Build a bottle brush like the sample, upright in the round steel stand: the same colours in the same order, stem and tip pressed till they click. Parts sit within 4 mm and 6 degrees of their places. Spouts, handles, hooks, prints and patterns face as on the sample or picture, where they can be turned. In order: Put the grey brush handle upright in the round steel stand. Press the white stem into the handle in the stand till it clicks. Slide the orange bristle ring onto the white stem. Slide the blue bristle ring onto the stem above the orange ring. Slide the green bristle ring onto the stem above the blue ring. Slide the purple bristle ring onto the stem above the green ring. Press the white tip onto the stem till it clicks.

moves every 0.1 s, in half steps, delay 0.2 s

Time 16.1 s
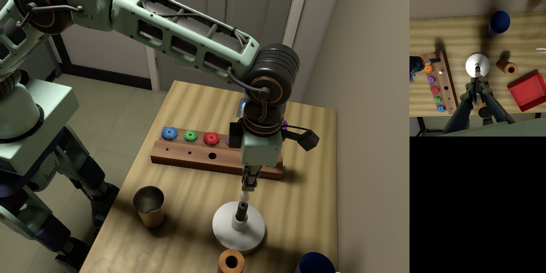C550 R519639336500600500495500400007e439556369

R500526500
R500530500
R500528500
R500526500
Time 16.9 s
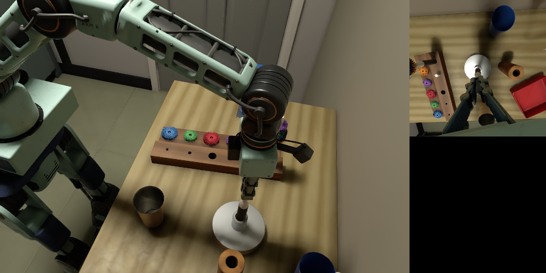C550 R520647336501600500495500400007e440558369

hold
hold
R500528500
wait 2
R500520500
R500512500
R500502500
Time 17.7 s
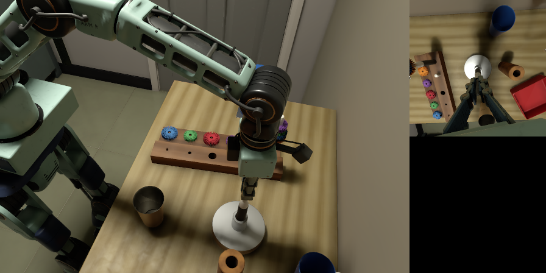C550 R520647336502600500495500400007e440558369

R499494502
R500490500
R500488500
hold
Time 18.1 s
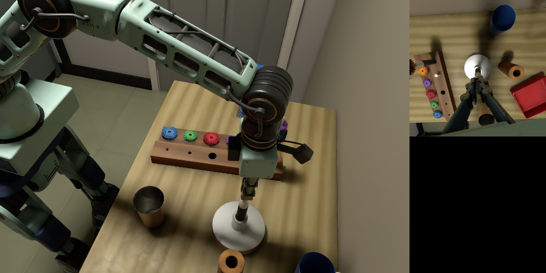C550 R519647337501600500495500400007e440557369

hold
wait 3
R500504500
R500506500
R500508500
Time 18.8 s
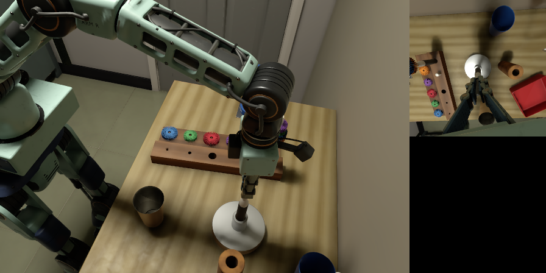C550 R519645337501600500495500400007e439557369

R500508500
hold
R500500500500500500510
R500500500500500500508
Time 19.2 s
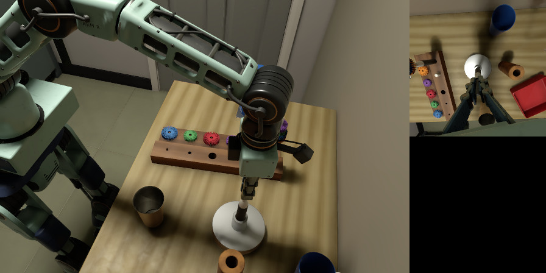C550 R519647337501600500495500400007e440558369

hold
hold
R500500500500500500525
R500490500
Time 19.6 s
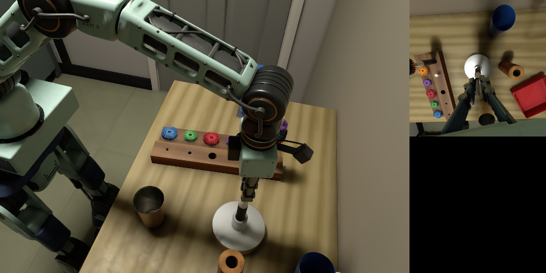C550 R519647337501600500495500400015e440558369

R500472500
R499442502
R499420504
R498406514
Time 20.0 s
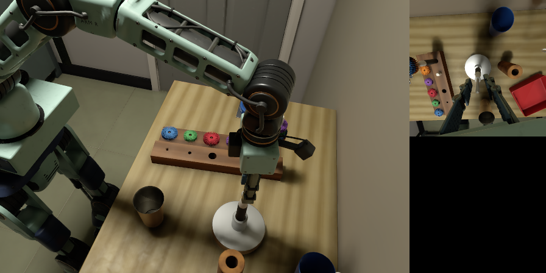C550 R519643337501600500495500400039e439557369

R497408531
R495426559
R493454581500500503524
R496490594
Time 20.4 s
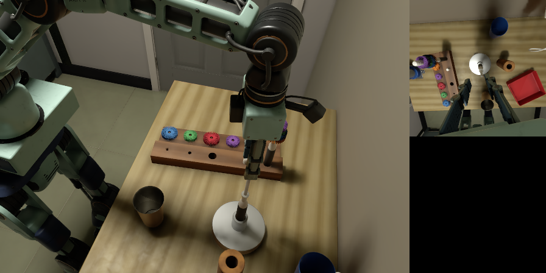C550 R519621344501600500495500400040e435551373

R499520597500498500500e487480549
R500542595500488500500e489486546
R501554591500476500500e496492536
R505562583502470501500
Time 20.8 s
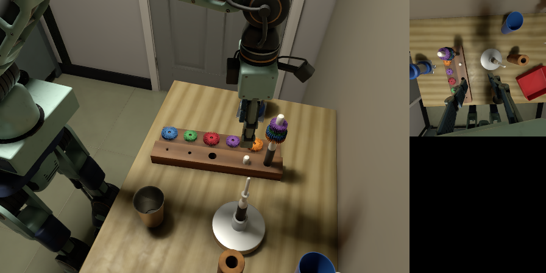C550 R518622362501600500497500400064e433547381

R506566579502466501500
R509568576500466500500
R510572574501470498500
R514574570501480498500
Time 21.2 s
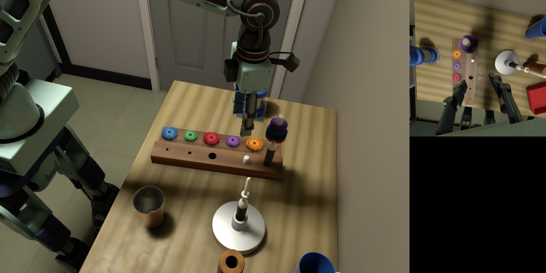C550 R519636381500600500521500402064e433547388

R516578567500488500500
R521580565
R526580562
R534582553
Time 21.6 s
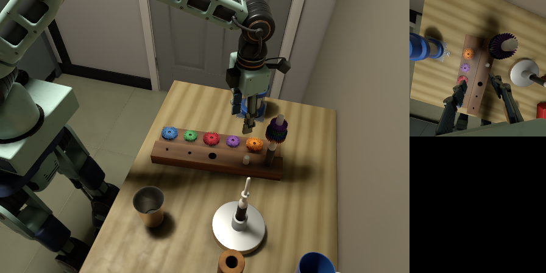C550 R522653396500600500534500406064e439553393

R540584542
R550582525
R553574509
R538558498
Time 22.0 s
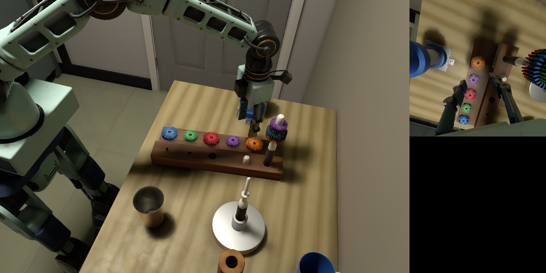C550 R532674407499600499534500406064e451571400

R521540494
R508518494
hold
hold
